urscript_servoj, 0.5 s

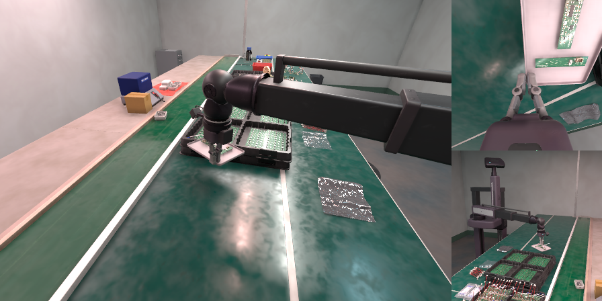R joints -68 213 200 -1 -86 15, 388 842 97, 4 6 -100, 81 -59 -1, 2. Torso joints 511. Camera -89 738 420, 84 13 -52, 17 -99 2
servoj([-1.1920, 0.213, 0.200, -0.0126, -1.4971, 0.2555])
rq_move(247)
set_torso([0.511])

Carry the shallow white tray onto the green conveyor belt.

servoj([-1.2704, 0.264, 0.252, 0.0015, -1.4926, 0.0187])
rq_move(255)
